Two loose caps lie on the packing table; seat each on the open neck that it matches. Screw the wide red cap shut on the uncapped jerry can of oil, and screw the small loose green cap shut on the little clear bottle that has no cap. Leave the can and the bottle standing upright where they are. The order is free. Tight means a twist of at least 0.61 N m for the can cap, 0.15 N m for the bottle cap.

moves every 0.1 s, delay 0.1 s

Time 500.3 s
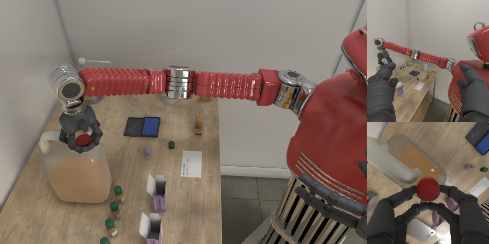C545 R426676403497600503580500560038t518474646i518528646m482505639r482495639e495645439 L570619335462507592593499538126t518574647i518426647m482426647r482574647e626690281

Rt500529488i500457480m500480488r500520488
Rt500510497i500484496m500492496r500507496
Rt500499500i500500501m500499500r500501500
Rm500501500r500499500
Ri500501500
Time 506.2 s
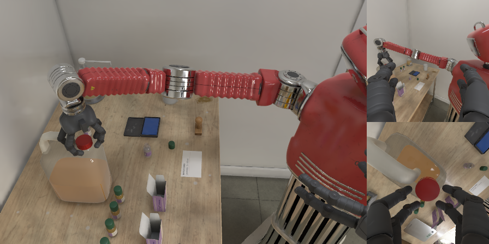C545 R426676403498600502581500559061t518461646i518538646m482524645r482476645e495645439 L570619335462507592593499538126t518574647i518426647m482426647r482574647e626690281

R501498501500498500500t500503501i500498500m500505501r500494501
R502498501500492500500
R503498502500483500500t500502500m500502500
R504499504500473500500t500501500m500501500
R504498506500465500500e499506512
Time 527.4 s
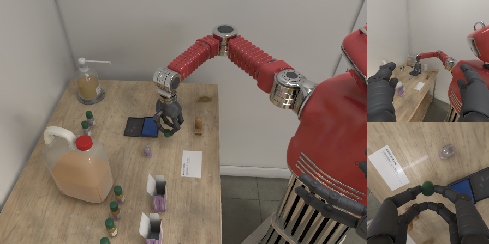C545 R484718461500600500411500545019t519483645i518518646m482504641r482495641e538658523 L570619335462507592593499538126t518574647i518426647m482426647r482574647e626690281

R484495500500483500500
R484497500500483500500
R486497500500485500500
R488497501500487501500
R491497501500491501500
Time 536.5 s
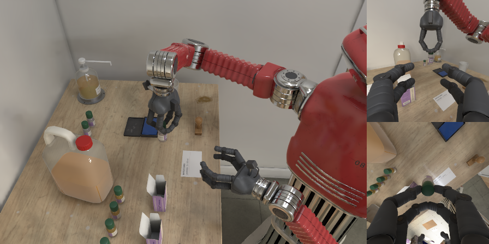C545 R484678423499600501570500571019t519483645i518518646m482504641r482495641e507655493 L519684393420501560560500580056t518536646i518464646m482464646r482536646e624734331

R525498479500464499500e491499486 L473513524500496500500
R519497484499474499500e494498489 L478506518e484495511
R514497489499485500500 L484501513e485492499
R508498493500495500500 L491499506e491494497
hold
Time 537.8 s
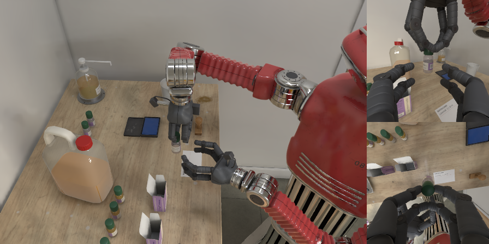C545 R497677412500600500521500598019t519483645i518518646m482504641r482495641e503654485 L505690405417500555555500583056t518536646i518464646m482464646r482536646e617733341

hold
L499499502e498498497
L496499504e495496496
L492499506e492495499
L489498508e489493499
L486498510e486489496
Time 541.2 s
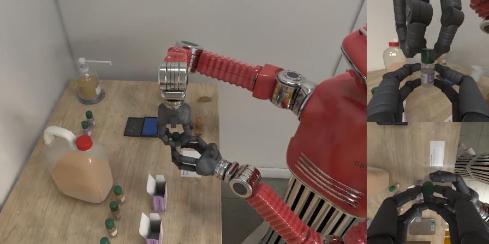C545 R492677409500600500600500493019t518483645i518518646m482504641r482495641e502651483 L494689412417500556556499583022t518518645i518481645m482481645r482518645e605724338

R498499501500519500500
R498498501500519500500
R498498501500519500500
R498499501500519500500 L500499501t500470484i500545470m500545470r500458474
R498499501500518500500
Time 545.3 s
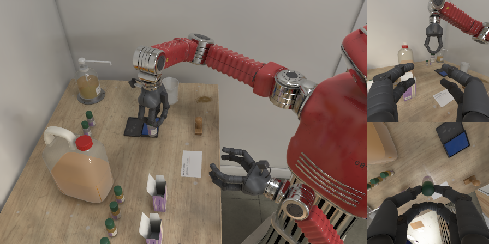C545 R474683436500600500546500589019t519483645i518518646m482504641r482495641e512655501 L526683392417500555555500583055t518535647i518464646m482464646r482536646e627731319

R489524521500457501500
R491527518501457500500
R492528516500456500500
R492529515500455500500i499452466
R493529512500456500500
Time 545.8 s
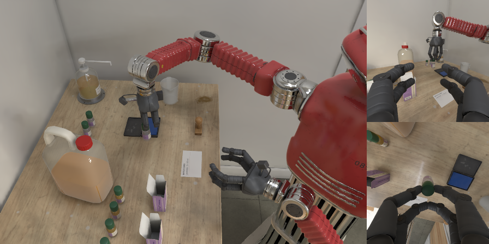C545 R468698447500600500466500594019t519483645i518518646m482504641r482495641e519656508 L526683392417500555555500583055t518535647i518464646m482464646r482536646e627731319

R494529509500455500500i499452466
R495526506499456501500i499452466
R495524505499456501500i499452466
R495520504500460500500i499452466
R496516502500466500500i499452465
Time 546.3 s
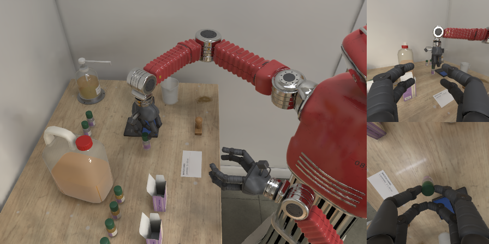C545 R465712451500600500411500545019t519483645i518518646m482504641r482495641e521657511 L526683392417500555555500583055t518535647i518464646m482464646r482536646e627731319

R497513500500476500500i499452465
R499511501500488501500i499452466
R500509501500495501500i499452466
R501508500i499452465
R501506499i499452465
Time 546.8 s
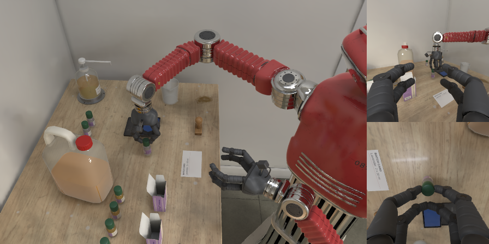C545 R464721451500600500400500509019t519483645i518518646m482504641r482495641e521657510 L526683392417500555555500583055t518535647i518464646m482464646r482536646e627731319

R500505500i499452465
R500503501i499452465
R501502501i499452465
Ri499452465
Ri499452466
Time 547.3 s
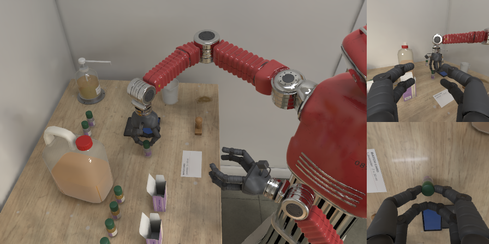C545 R464723451500600500400500509019t519483645i518518646m482504641r482495641e521657510 L526683392417500555555500583055t518535647i518464646m482464646r482536646e627731319

hold
Ri499452466
Rt500530484i499455471m500471480r500530480
R500498500t500515494i499477490m500486492r500515492
R500497501t500499500i500499500m500499500r500501500
R500497501i500501500m500501500r500500499
R500497501r500500499
Rt500500499m500500499r500500499
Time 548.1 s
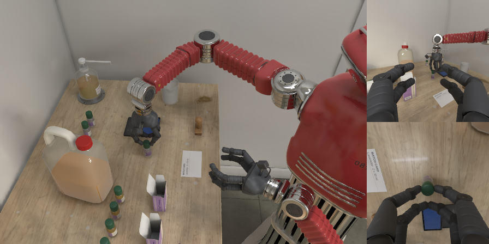C545 R464723451500600500400500509023t519481646i518520647m482506642r482494642e521657510 L526683392417500555555500583055t518535647i518464646m482464646r482536646e627731319

Rt500499500i500500499m500501500r500499500
Rt500494500i500504499m500507501r500493501
R501498500t500496501i500502500m500508503r500492503
R501496500t500495500i500504500m500511503r500489503
R500493500t500494500i500506500m500514503r500486503
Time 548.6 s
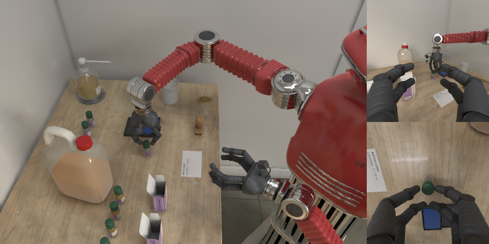C545 R464723451500600500400500509030t519476646i518523646m482512643r482488643e521657510 L526683392417500555555500583055t518535647i518464646m482464646r482536646e627731319

R500488501t500491500i500509500m500516502r500485502
R501483500t500490501i500511501m500516502r500484502
R503479500500500503500i500507501
R505477500500500506500t500497500
R507475500500500510500m500503500r500497500
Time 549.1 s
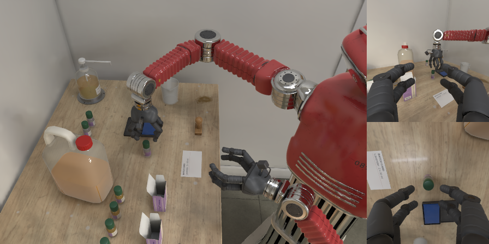C545 R464716451498600500400498509053t519465647i518534647m482532647r482468647e522656511 L526683392417500555555500583055t518535647i518464646m482464646r482536646e627731319

R510475500501500513500t500501500
R512476500501500514500
R512476500501500516500
R510478500500500515500
R509481500500500512500
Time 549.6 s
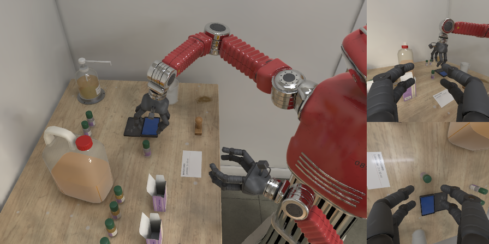C545 R468703451473596501404473509053t519465647i518534647m482535647r482465647e530653518 L526683392417500555555500583055t518535647i518464646m482464646r482536646e627731319

R507486500500500509500
R505491499500500506500
R503495500500500504500
hold
hold
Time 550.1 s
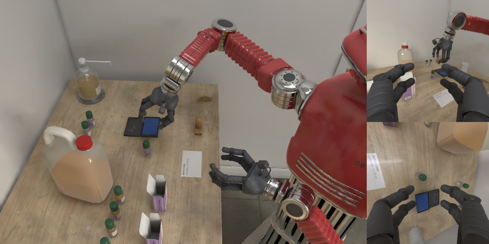C545 R471696451458591501410458509053t519465647i518534647m482535647r482465647e536651521 L526683392417500555555500583055t518535647i518464646m482464646r482536646e627731319

R500499500
hold
hold
hold
hold
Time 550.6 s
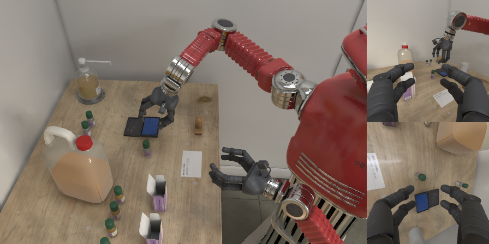C545 R471696451458591501410458509053t519465647i518534647m482535647r482465647e536651521 L526683392417500555555500583055t518535647i518464646m482464646r482536646e627731319

hold
hold
hold
hold
hold
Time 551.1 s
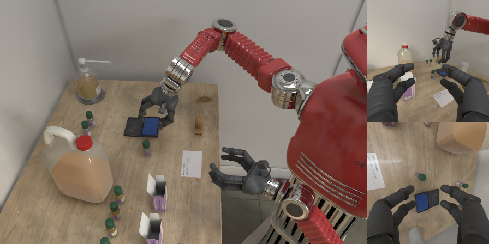C545 R471696451458591501410458509053t519465647i518534647m482535647r482465647e536651521 L526683392417500555555500583055t518535647i518464646m482464646r482536646e627731319

done
